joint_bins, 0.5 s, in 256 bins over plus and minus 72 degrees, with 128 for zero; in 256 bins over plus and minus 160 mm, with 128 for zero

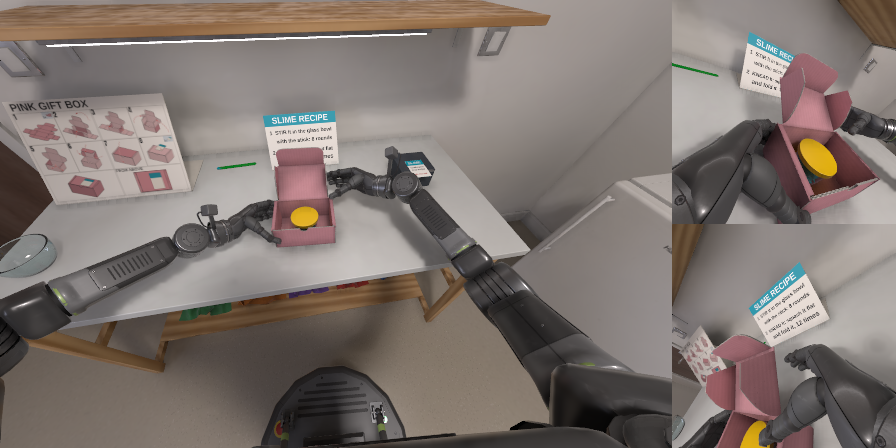R joints 49 22 -38 70 91 -42 35, 632 -27 895, -9 96 -25, 98 5 -17, 96, tips 15 -12 123, 21 106 124, 4 106 125, -13 107 122, -28 104 102. L joints 57 55 -77 95 117 -9 20, 538 125 842, 2 -89 -45, -100 -2 0, 96, tips 16 17 120, 21 -113 119, 5 -108 125, -12 -109 121, -28 -105 102. Torso joints 250. Base. Head -4 45. Camera 112 -4 1334, 64 -5 -77, -7 -100 1

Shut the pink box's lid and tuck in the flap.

129 124 125 128 123 131 133 255 128 128 128 128 128 128 128 128 128 128 128 128 128 128 128 128 128 128 128 128 128 128 255 128 128 128 128 128 128 128 128 128 128 130 128 128 128 128 128 128 128 128 128 128
